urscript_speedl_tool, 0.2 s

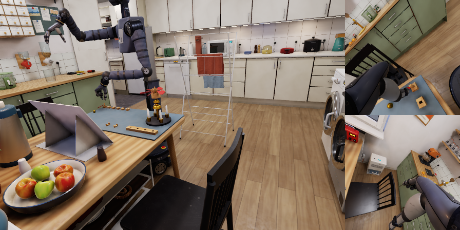R -884 -43 1625, 0 100 0, -85 0 -52, 96, tips 15 -12 123, 21 106 124, 4 106 125, -13 107 122, -28 104 102. L -614 429 1635, 1 100 0, 88 -1 -48, 7, tips 15 -31 125, 16 -63 125, 7 -44 74, -10 -40 66, -21 -39 59. Base. Camera 1270, -3 35 93, 100 7 0

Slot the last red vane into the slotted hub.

speedl(in_tool([0.000, 0.000, 0.000, 0.00, 0.00, 0.00]), a=5) # right
rq_move(0) # right
set_thumb([0.000, 0.000, 0.000]) # right
set_index([0.000, 0.000, 0.000]) # right
set_middle([0.000, 0.000, 0.000]) # right
set_ring([0.000, 0.000, 0.000]) # right
set_little([0.000, 0.000, 0.000]) # right
speedl(in_tool([0.002, -0.013, 0.049, 0.00, 0.00, 0.00]), a=5) # left
rq_move(237) # left
set_thumb([0.000, 0.000, 0.000]) # left
set_index([0.000, 0.000, 0.000]) # left
set_middle([0.000, 0.000, 0.000]) # left
set_ring([0.000, 0.000, 0.000]) # left
set_little([0.000, 0.000, 0.000]) # left
set_base([0.000, 0.000, 0.00])
